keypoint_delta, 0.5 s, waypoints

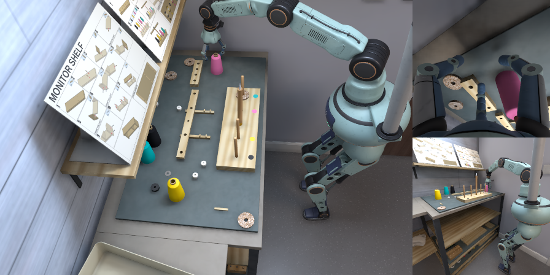R -61 1135 1405, -3 100 3, 41 4 -91, 72, tips 0 -44 146, 38 22 147, -38 22 147. Base. Camera 2053, -6 79 61, 100 8 0

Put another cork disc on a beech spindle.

R500501502499504495510497490t500500500i500500500m500500500
